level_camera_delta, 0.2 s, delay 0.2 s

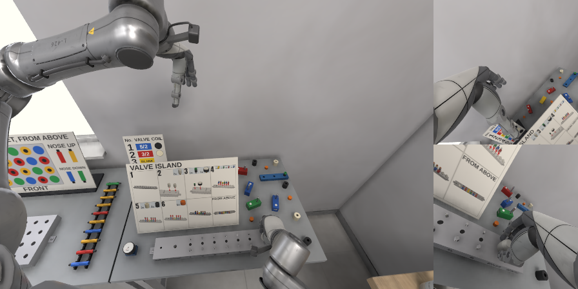R 183 714 252, 1 100 0, 9 0 100, 23, tips 15 30 134, 26 70 136, 6 69 135, -11 47 60. L -87 230 458, 0 100 0, -18 0 -98, 104, tips 9 10 133, 25 -112 135, 6 -113 135, -11 -113 131. Base. Head 11 43. Camera 769, 0 69 73, 100 0 0

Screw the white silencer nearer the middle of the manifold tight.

R500500500500400502508t500497500i500505500m500505500r500498509 L502500500500500500500
